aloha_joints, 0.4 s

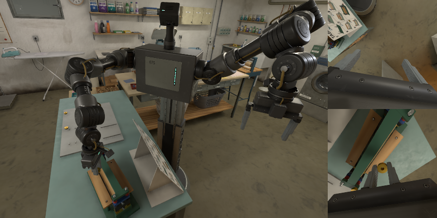R joints 95 4 -123 70 -61 16 -131, 601 -99 1043, 0 0 -100, 94 34 0, 25. L joints -17 135 18 106 -71 40 126, 426 488 1355, 0 0 -100, 0 100 0, 110. Torso joints 921. Base. Camera 930 340 1668, -79 -32 -52, -40 92 5
[-0.289, 2.360, 0.311, 1.844, -1.247, 0.692, 2.207, 1.00, 1.666, 0.066, -2.141, 1.214, -1.065, 0.279, -2.295, 0.22, 0.921, 0.000, 0.000, 0.000]

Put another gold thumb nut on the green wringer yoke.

[-0.291, 2.362, 0.313, 1.844, -1.245, 0.692, 2.210, 1.00, 1.665, 0.068, -2.142, 1.213, -1.064, 0.279, -2.297, 0.11, 0.921, 0.000, 0.000, 0.178]
